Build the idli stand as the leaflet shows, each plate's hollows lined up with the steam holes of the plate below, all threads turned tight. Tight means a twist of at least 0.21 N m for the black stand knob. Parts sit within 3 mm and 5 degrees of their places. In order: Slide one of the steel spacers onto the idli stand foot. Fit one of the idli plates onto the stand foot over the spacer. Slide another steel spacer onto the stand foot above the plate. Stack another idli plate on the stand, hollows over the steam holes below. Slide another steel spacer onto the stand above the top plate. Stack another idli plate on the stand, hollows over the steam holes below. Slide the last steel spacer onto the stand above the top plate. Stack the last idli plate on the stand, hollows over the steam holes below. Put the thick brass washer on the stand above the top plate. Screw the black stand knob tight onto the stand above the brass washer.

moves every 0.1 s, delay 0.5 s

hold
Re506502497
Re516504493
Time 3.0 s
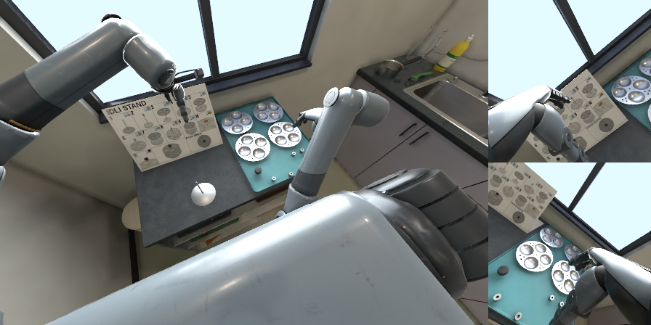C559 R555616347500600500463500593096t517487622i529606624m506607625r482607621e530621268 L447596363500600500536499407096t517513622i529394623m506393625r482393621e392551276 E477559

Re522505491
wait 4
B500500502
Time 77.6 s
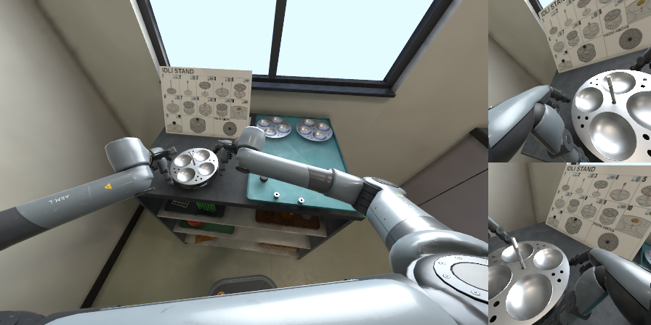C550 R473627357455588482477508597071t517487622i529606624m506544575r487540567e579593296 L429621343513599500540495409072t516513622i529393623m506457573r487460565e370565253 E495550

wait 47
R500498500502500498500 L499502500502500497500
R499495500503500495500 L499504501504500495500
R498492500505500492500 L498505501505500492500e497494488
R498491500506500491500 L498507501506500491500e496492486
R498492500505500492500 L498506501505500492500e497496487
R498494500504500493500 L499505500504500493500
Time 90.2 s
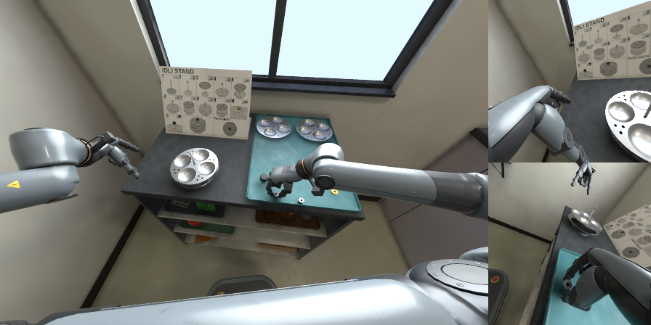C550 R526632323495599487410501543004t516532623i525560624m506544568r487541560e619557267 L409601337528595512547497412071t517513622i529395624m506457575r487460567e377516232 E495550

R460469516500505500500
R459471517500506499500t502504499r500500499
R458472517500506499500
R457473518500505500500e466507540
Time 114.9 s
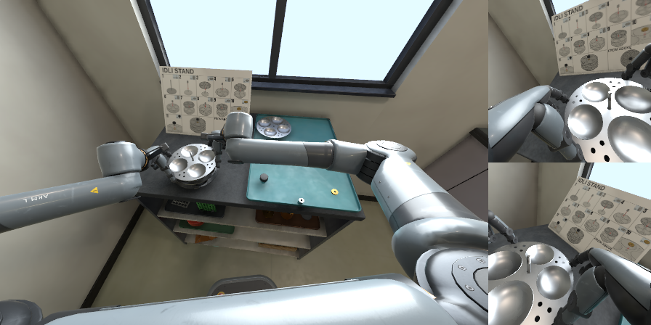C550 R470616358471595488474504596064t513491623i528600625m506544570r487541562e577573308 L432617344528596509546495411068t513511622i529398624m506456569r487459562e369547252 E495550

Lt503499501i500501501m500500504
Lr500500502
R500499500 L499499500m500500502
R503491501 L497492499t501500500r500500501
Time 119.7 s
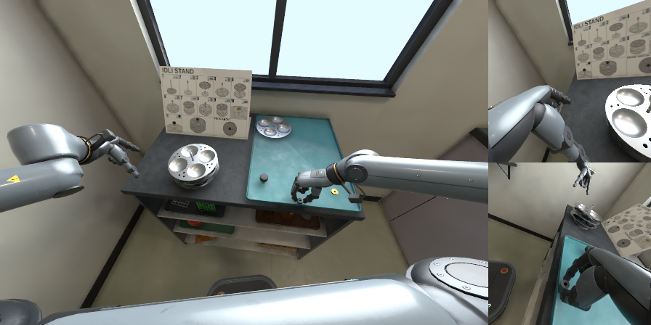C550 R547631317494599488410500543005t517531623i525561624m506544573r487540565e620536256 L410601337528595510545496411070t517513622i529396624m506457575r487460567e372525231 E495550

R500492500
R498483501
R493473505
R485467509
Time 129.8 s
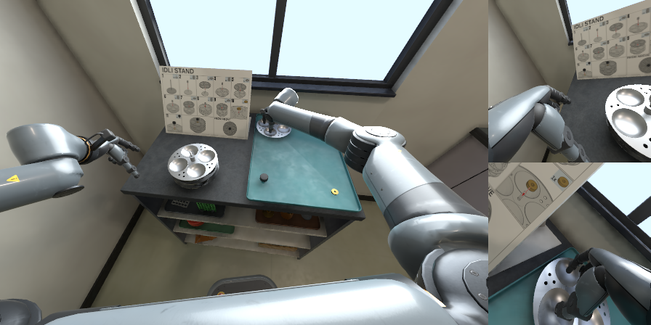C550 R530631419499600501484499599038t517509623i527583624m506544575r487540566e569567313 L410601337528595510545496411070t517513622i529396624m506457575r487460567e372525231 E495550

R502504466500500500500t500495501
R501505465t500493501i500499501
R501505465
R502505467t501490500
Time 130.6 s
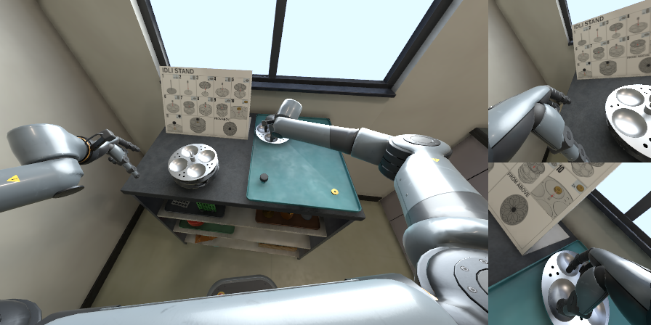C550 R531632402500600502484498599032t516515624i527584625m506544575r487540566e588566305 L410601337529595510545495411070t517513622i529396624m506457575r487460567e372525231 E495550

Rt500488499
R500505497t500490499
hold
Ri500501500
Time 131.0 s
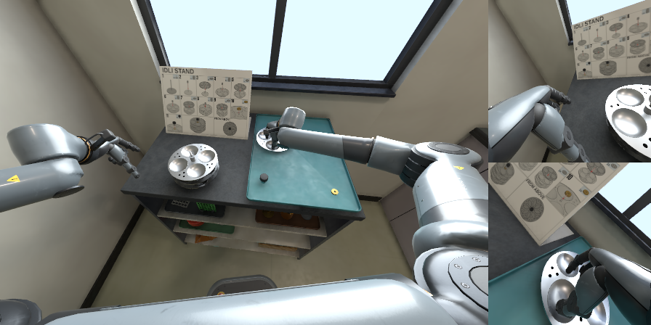C550 R531632391499600502484498599033t517513624i527583625m506544575r487540566e595566299 L410601337528595510545495411070t517513622i529396624m506457575r487460567e372525231 E495550

hold
R500499497 L505498502500501500500
R500491497t500491500i500502500e503491500 L512496507
R508480501500502502500t500489499i501508500e507486498 L523493514500502500500
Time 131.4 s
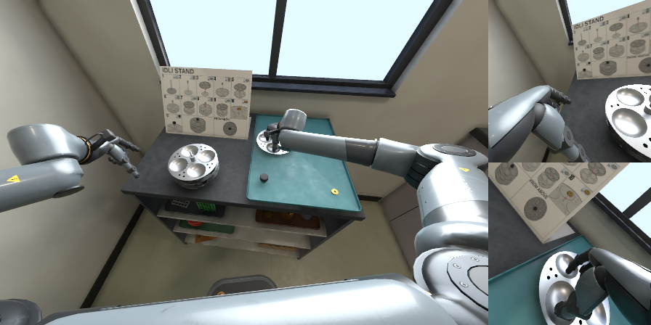C550 R531632388500600501484499599038t517509624i527582625m506544575r487540566e597566298 L410601337528595510545496411070t517513622i529396624m506457575r487460567e373525231 E495550

R519474505499505506500t500490499i501512500 L533491520500503500500
R531478508499508509500t500491500i502515500 L541492524500504500500e493525539
R542487511498511512500t500492499i501512499 L545495526501504500500
R546498512498512514500i501509498 L548498527501504500500
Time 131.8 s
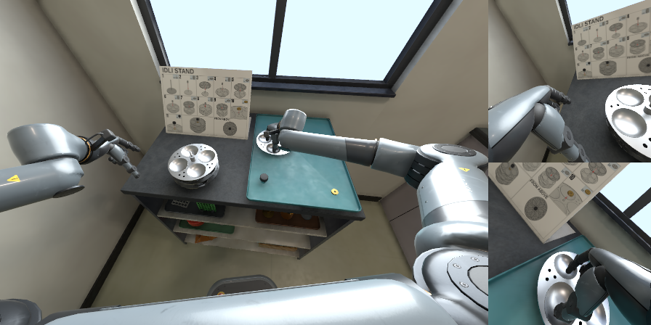C550 R531632388500600501484499599042t517505623i527583625m506544575r487540566e597566298 L410601338528595509545495411070t517513622i529396624m506457575r487460567e372525231 E495550

R546506512498512514500 L547500528501504500500
R537510510498510511500 L547500528501504500500
R526510507499508508500 L546500528501504500500e518520549
R515508503499505505500 L546500527500505500500
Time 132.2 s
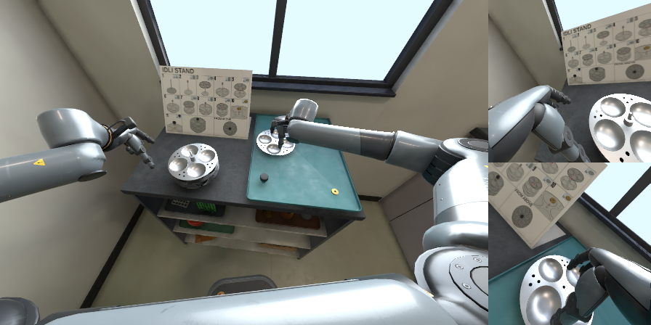C550 R538622389492600501490499600061t517492623i528596626m506544575r487540566e602560295 L424597345529595508541495409070t517513622i529396624m506457575r487460567e370534243 E495550

R506503501 L547499527501505500500
L547499527501504499500
L547500527501504499500
L546500527501504500500e535506536
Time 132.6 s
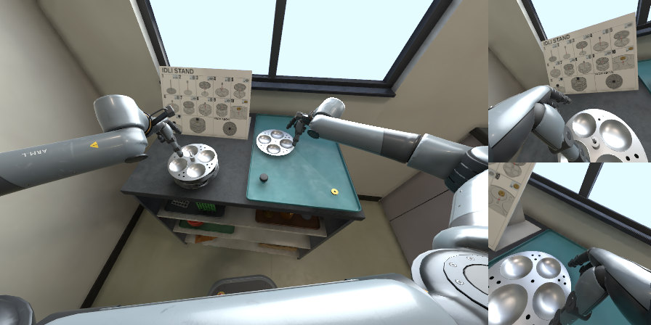C550 R556624394473596501507501600069t517487622i529603625m506544575r487540566e607560289 L444597356529595507535496406070t517513622i529396624m506457575r487460567e373546265 E495550

L547500528501504500500
L547501528501504499500
L546505527501504499500
L544512526501505499500
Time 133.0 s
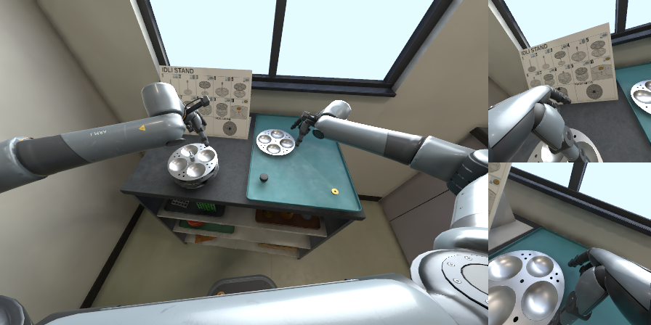C550 R559625394469595501512502599069t517487622i529603625m506544575r487540566e607560288 L465597368530595505528496404070t517513622i529396624m506457575r487460567e385553284 E495550

L542520525501505499500e541506518
L537529523501505499500e540510514
L532537520501504500500e538516509
L525543516501504500500e533519505
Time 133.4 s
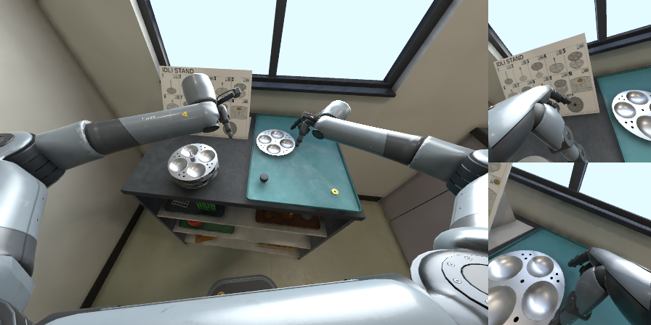C550 R559626394469595501512502599069t517487622i529603625m506544575r487540566e607560288 L486597379530595503522496403070t517513622i529396624m506457575r487460567e402556299 E495550

L519544513502504499500
L512538509502503499500
L507529506501502499500
L503516504
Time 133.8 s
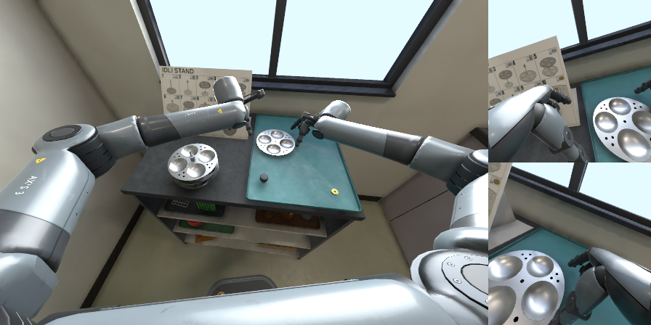C550 R559626394469595501512502599069t517487622i529603625m506544575r487540566e607560288 L503603388530595501516496401070t517513622i529396624m506457575r487460567e420559307 E495550

L501507501
hold
hold
hold
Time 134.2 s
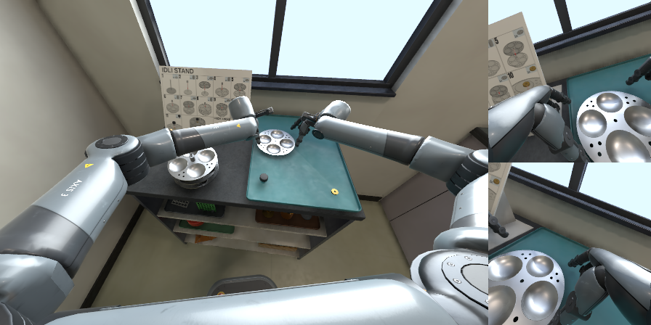C550 R559626394469595501512502599069t517487622i529603625m506544575r487540566e607560288 L514621394530595500509497400070t517513622i529396624m506457575r487460567e433567308 E495550

hold
hold
R499505497 L499505498
R498510495 L498511496
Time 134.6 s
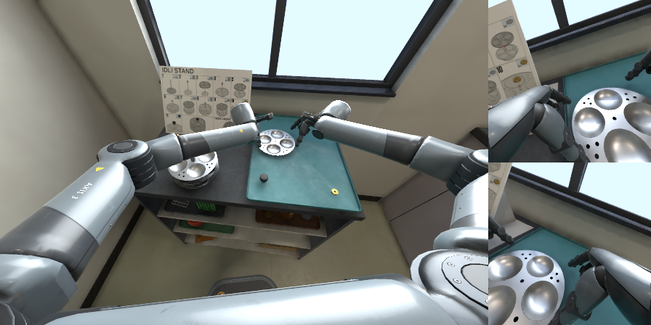C550 R559626394469595501512502599069t517487622i529603625m506544575r487540566e607561288 L515627395531595500508497400070t517513622i529396624m506457575r487460567e436569307 E495550

R498513495 L498514496
R498513496 L499513497
R499513497 L499512498
R500511499 L500510500
R497506500 L503506500
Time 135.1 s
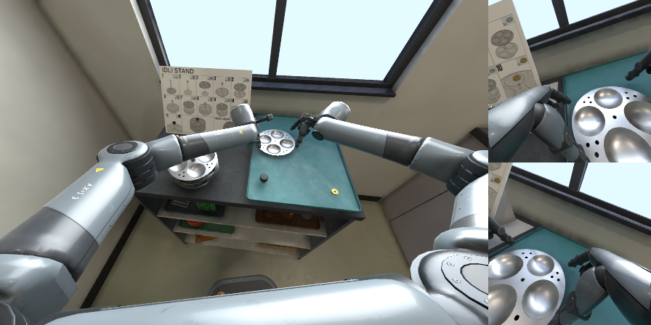C550 R559627394469595501512502599069t517487622i529603625m506544575r487540566e607561287 L515628394531595500508497400070t517513622i529396624m506457575r487460567e436569307 E495550

R494502500t500508502i500498501 L506503500t500494502i500503501
R494500500i500496501 L507503500t500492502i499505501
R495500501 L508503499
Rt500504501i500498500 Lt502499500
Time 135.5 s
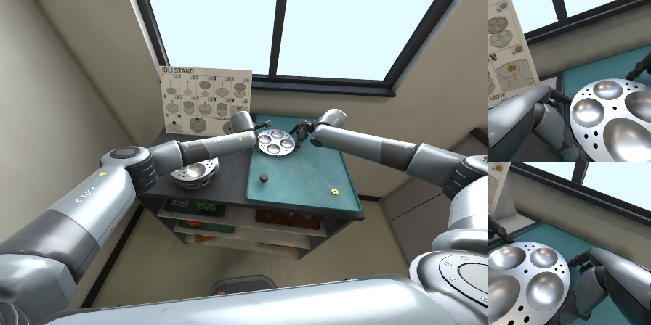C550 R559633392469595501512502599069t517487622i529603625m506544575r487540566e607563287 L514634394531595500508498400070t517513622i529396624m506457575r487460567e435573306 E495550

Rt501506501i500497501m500500498r500500498 L506503499t503496501i500501500m500500499r500500499
Rm500500497r500500497 Lt503495502m500500497r500500497
Rt502507501i500496501m500500497r500500497 L506503498
R499498501m500500497r500500497 L506501498t503495502m500500497r500500497
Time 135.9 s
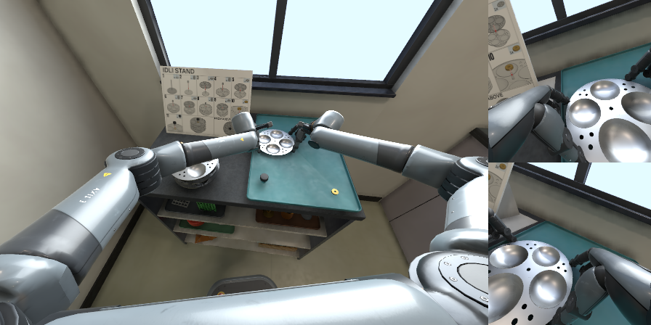C550 R557633393469595501512502599063t516492623i529601625m506544575r487540566e607565288 L516634394531595500508498400069t514513622i529399625m506457575r487460567e438573307 E495550

R499495501 L506498498m500500497
R498491501e501493501 L505493499e500493502
R497489500e501491501 L504489498r500499499
R496491499 L504491498
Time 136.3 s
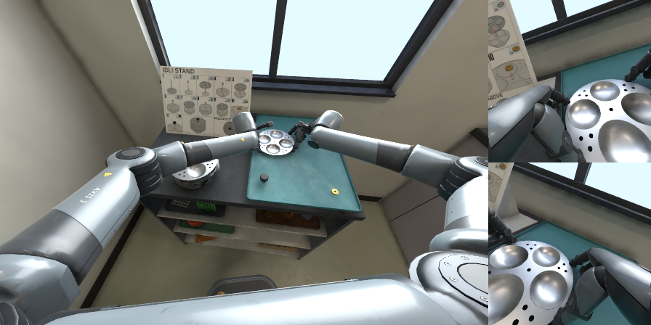C550 R557633393469595501512502599062t515493623i529601625m506544572r487540564e607565288 L516634394531595501509498400069t514513621i528400625m506457573r487460565e438573306 E495550

R496496499
hold
hold
R497492500 L504491499
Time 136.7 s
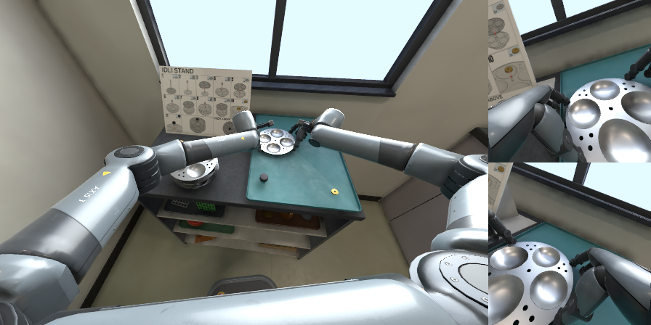C550 R557631392469595501512503599061t514495623i528600625m506544570r487540562e607564287 L516632394531595500509498400067t515512622i528400625m506457569r487460562e437572306 E495550

R496483499 L503483498
R493472498 L500473497
R490466496 L497466495
R482464492 L489463491500502500500
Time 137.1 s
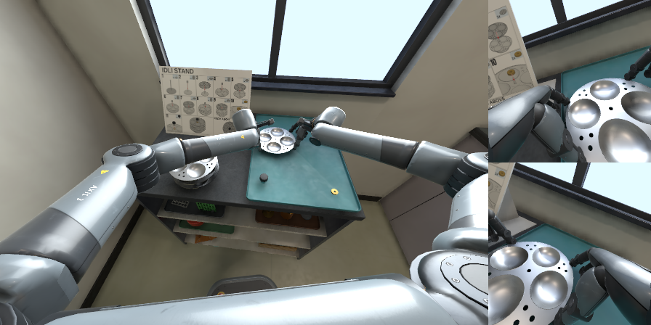C550 R557630392470595501512503599061t514495623i529601625m506544570r487540562e607562287 L516631394531595500509498400067t515512622i528400625m506457569r487459562e437571307 E495550

R473465487500500500500 L480464487e468483498
R465470483 L472469482e461484494
R460474480 L467474479e457486489
R457477478500500501500 L464478477e456487485
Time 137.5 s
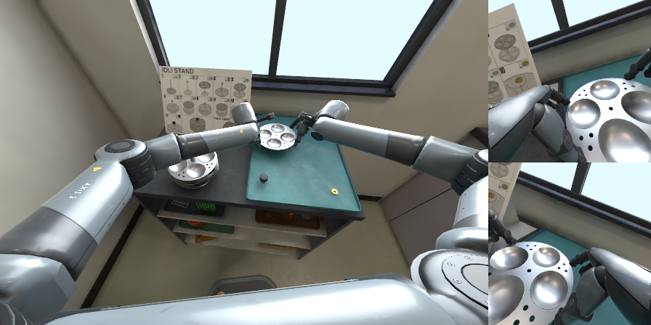C550 R556622392470595501512502599061t514495623i529601625m506544570r487540562e608560287 L515624393531595501509498400067t515512622i528400625m506457569r487459562e435569307 E495550

R456479478 L463479477
R456480478 L463479477
R456481478500500500500e491497511 L463480477500502500500
R455482477 L463482477
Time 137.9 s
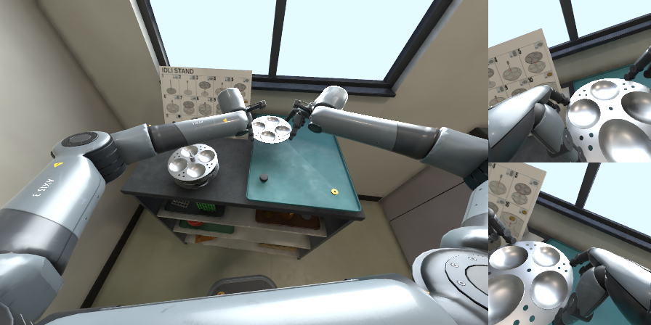C550 R545609387470595502513502599061t514495623i529601625m506544570r487540562e609555286 L505610388531595501508498400067t515512622i528400625m506457569r487459562e422562306 E495550

R455484477 L462485476499502500500
R454488477500500501500 L461488476
R454491477 L461491476e469484466
R454495476 L461495475t501496501r500500499
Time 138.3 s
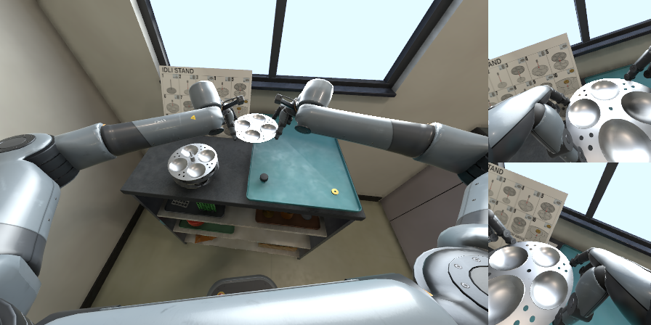C550 R528601378469595502513502599061t514495623i529601625m506544570r487540562e607554289 L487602380531595501508498400067t515512622i528400625m506457569r487459562e403558299 E495550

R454497476500500500500 L461497475500502500500
R453500476e471504521 L461500475
R453501476 L461501475499502500500
R456501477 L464502477
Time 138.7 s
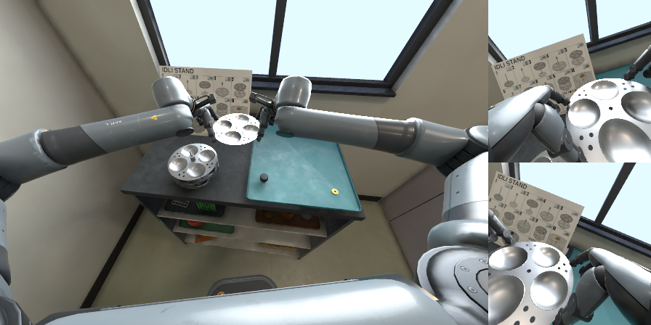C550 R510595369469595502514502599061t513495623i528600625m506544570r487540562e602554295 L469596371531595500507498400067t515512622i528400625m506457569r487459562e388553287 E495550

R460502479 L467503479
R464503482 L471503481500503500500
R468503484 L475503482
R474502487501501501500 L482503486
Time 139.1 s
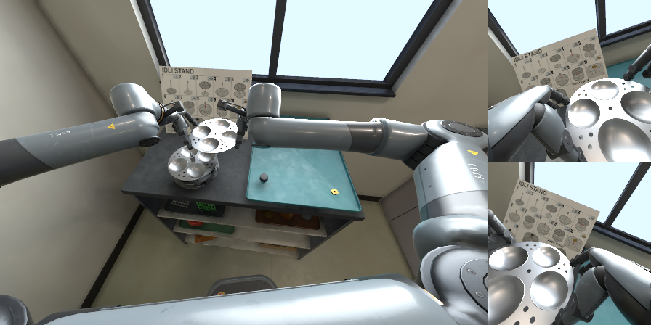C550 R492595360470595502514502599061t513494623i528600625m506544570r487540562e591557304 L451596362531595500507498400066t514511622i529399625m506457569r487459561e376547271 E495550

R481501491 L489502490
R489501495 L496501494
hold
hold
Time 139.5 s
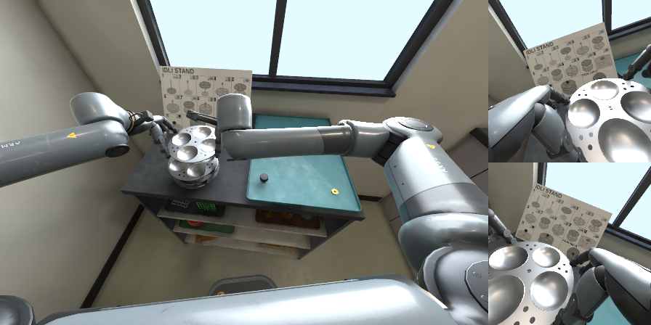C550 R476596352470595502514503599061t513494623i528600625m506544570r487540562e579560310 L435597354531595500506498400066t514511622i529399625m506457569r487459561e371541256 E495550

hold
hold
R498504501e501499500 L506505499
R500509502 L507510501
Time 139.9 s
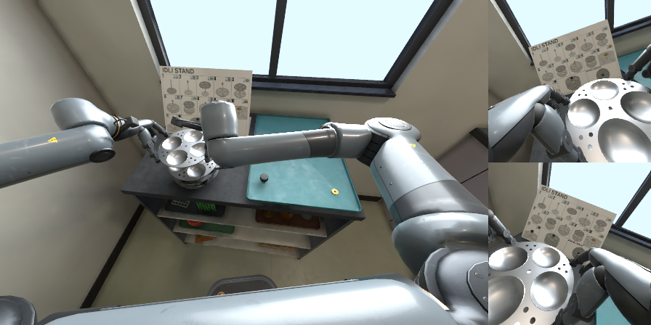C550 R470597348470595503515502599061t513494623i528600625m506544570r487540562e572561313 L429598351531595500506498400066t514511622i529399625m506457569r487459561e370537249 E495550

R501511503 L508512502
R501511503 L508512502500502500500
R499508502 L507510500
R498506500 L506507499
R498505499 L505504499
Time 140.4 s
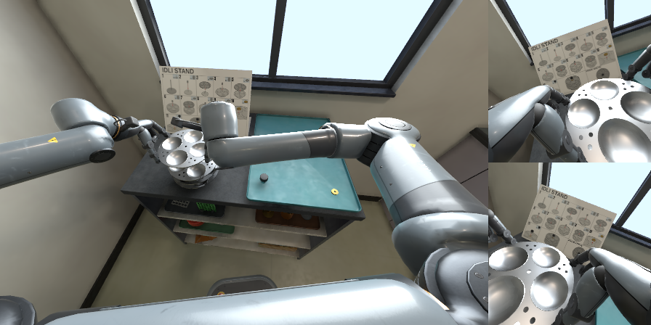C550 R470598349469595503515502599061t512494623i528600625m506544570r487540562e572561313 L429599351531595500506498400066t514511622i529399625m506457569r487459561e370537249 E495550

R498504500 L505504499
R497504500 L505505499
R497505500 L505505499
L505503498
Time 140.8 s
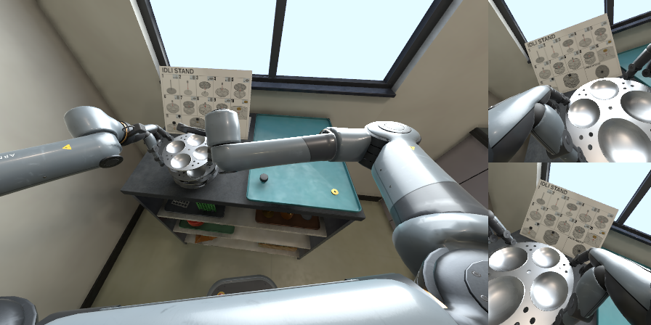C550 R471602349469595503515502599061t512494623i528600625m506544570r487540562e573563312 L430603352531595499506497400066t514511622i529399625m506457569r487459561e370540251 E495550

L505501498
hold
hold
hold
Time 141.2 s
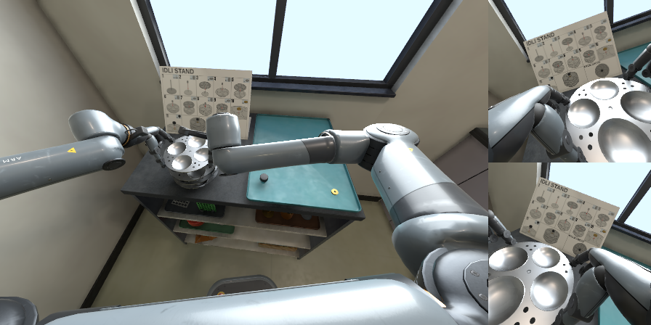C550 R471605350469595503515502599061t513494623i528600625m506544570r487540562e573564312 L431606352531595499506498400066t514511622i529399625m506457569r487459561e370541252 E495550

R498502499 L505503498
R498504499 L505505498
R498505500 L505506498
R497505500 L505505499
R497505500 L505505499
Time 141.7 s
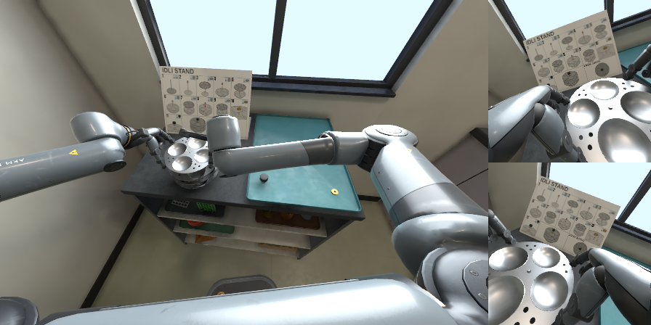C550 R471606350469595503515502599061t512494623i528600625m506544570r487540562e573565312 L431607352531595500506498400066t514511622i529399625m506457569r487459561e369542252 E495550

R497504500 L505505499
R498503500 L505504498
R498502499m500500499r500501499 L505503498t502498501
R499501499500500500500t504502502i500499501m500500501r500501501 L504501498t501500500i500501500
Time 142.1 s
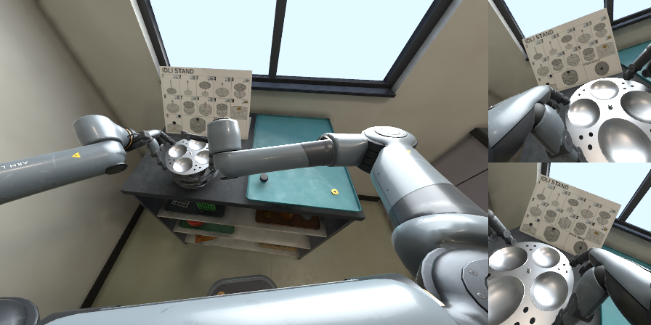C550 R471608349469595503515502599061t512494623i528600625m506544570r487540562e573566311 L431609352531595500506498400066t514511622i529399625m506457569r487459561e369542252 E495550

R500500500t504497500i500503499m500500503r500500503 L502500499t500501500i500499500
R502500500t504494499i500505498m500500505r500499505 L499500499t500501500i500498500
R505500500t504495499e506497499 L497501499t500502499i500498499
R508500500t503496499e506495499 L494500500t500502499
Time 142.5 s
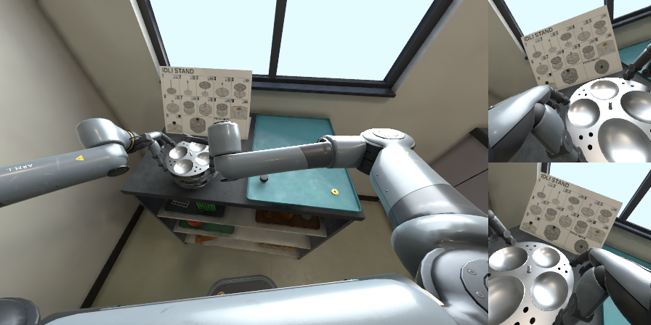C550 R471610349469595503515502599061t512494623i528600625m506544570r487540562e573567311 L431611352531595499506498400066t514511622i529399625m506457569r487459561e369544252 E495550

R508499500i500501500 L493499500t501503499i500499500m500500501r500500501
R505499499 L495499500t502501500i500498500m500500503r500501503
R502500499t500501500 Lt502500501m500500504r500501504
Rt500501500 Li500499500m500500504r500501504
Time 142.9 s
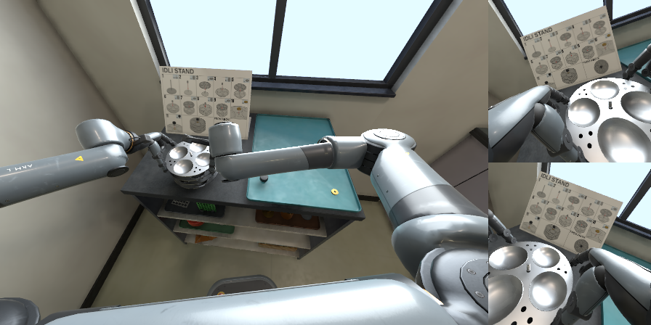C550 R472610349469595503515502599068t515489622i529603624m506544574r487540565e574567311 L430611352531595499505498400069t514512622i529398625m506457569r487459561e369543252 E495550

Lt501499500
Lt501499500r500500502
hold
hold
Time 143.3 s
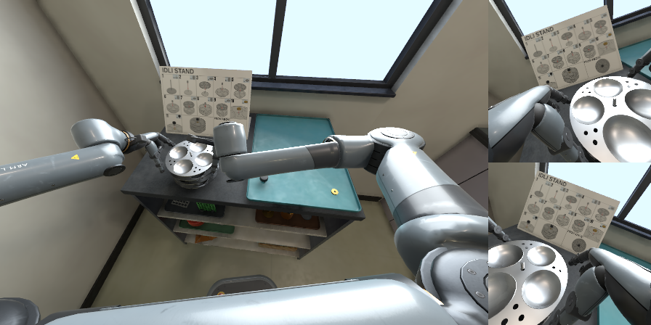C550 R475610349469595503515502599072t517486622i529605624m506544575r487540566e576566310 L428611352531595499504498400072t515515621i529396624m506457571r487459563e369543251 E495550

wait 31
R503492500 L498493500
R508484501t499510502i499493501 L495487499
R517480504500498499500t500515502i499487502 L490481495
R527480508500495498500t500517497i499485498 L485480490
R538484513501493497500t500514491i499488494 L480483483
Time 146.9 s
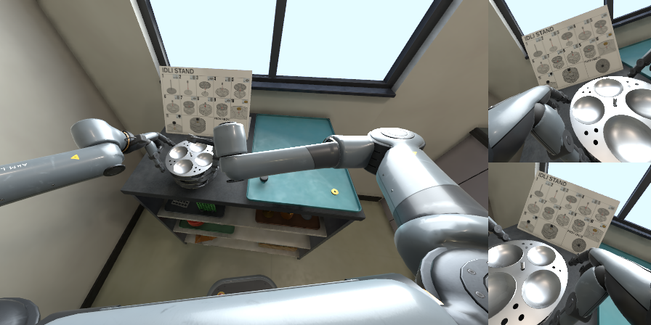C550 R475610349469595503515502599070t517488622i529605624m506544575r487540566e577566310 L428611352531595499504498400070t517513621i529395624m506457574r487460567e369543251 E495550

R546489515501491497500t500513485i499489488e541482478 L477488477
R550493514501490497500t500511488i499489487e542481473 L476491475
R552495510501491496500t500508493i499489491e539481470 L477492477
R552497505502491496500t500503499i500497499m500500499e538482465 L482494482
